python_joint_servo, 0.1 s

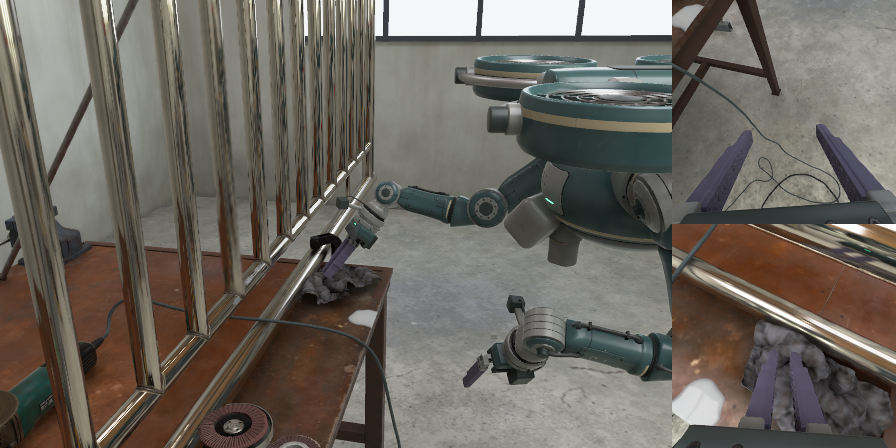R joints 44 1 21 56 9 -66 142, 553 -234 806, 60 18 -78, 29 -96 0, 15. L joints -22 5 0 125 39 -87 110, 218 78 744, 19 -58 -79, -97 -25 -5, 80. Torso joints 514. Camera 397 1006 1379, 10 -93 -34, -99 -11 -1
right.servo_j([0.762, 0.016, 0.363, 0.984, 0.159, -1.158, 2.483])
right.gripper.move(0.015)
left.servo_j([-0.392, 0.091, -0.007, 2.177, 0.686, -1.517, 1.911])
left.gripper.move(0.080)
torso.move(0.514)

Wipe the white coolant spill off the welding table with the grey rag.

right.servo_j([0.759, 0.019, 0.367, 0.947, 0.165, -1.121, 2.469])
